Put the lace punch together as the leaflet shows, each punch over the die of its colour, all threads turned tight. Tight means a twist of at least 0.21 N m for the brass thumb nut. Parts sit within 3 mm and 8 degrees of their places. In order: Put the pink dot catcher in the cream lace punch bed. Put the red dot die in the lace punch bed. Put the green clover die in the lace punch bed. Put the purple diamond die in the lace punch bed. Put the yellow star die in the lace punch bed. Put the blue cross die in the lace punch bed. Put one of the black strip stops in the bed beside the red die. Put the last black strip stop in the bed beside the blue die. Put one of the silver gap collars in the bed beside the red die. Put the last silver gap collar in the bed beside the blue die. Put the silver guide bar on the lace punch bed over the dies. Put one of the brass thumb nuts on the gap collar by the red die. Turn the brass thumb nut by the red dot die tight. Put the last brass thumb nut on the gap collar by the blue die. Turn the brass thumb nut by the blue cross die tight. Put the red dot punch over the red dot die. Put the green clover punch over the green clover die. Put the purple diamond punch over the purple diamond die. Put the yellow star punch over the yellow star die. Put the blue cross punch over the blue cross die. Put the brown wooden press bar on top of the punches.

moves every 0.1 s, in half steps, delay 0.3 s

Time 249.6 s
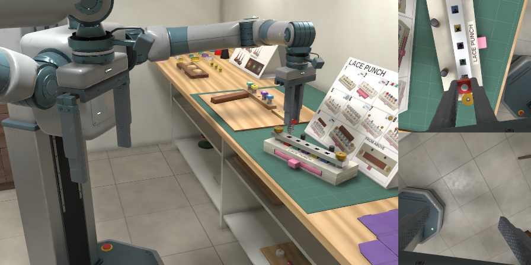C523 R461579409500600500465500406128e377518395 L572616547500600500420500441023e548560627

L497504502
L497510502
L497514502
L498518501
L499518503
L498518501
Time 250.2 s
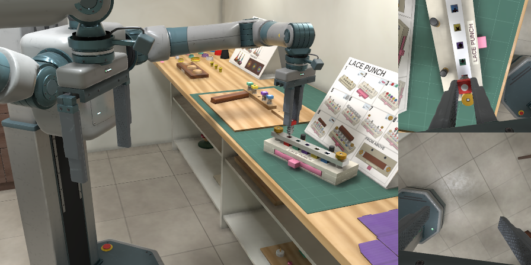C523 R461579409500600500465500406128e377518395 L572617547500600500420500441023e548561628

L498516501
L497512499
hold
hold
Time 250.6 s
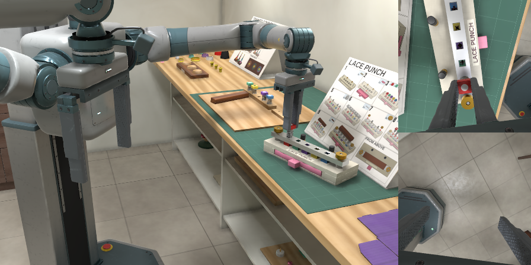C523 R461579409500600500465500406128e377518395 L572621547500600500420500441023e548563628

L498500501499502498517
hold
hold
L498500501498500501500
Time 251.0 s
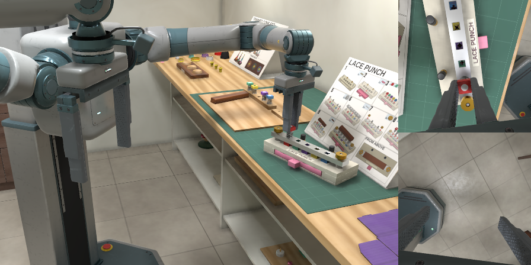C523 R461579409500600500465500406128e377518395 L572622547500600501420500440023e548563628

L498494501
L499474503
L498452508
L497446533
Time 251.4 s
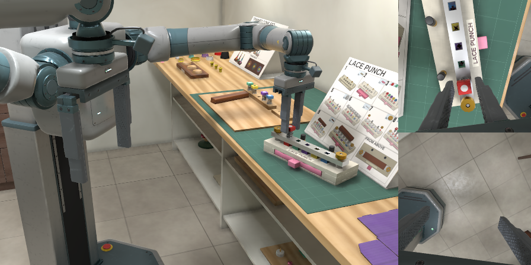C523 R461579409500600500465500406128e377518395 L572622547500600500419500441040e548563628

L494452565500502500500
L492468600500506500500e471484582
L491482621500508500500
L488494632500508500500
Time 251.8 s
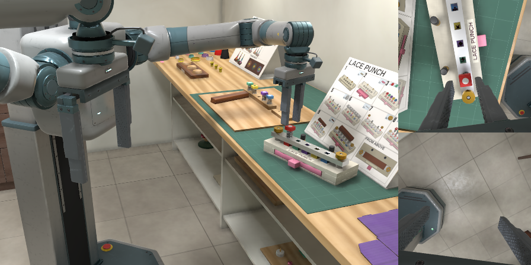C523 R461580409500600500465500406128e377518395 L572615550500600500419500441040e547561629

L488502635501508502500
L488506635501508502500
L489508634501508502500
L488508632500508500500
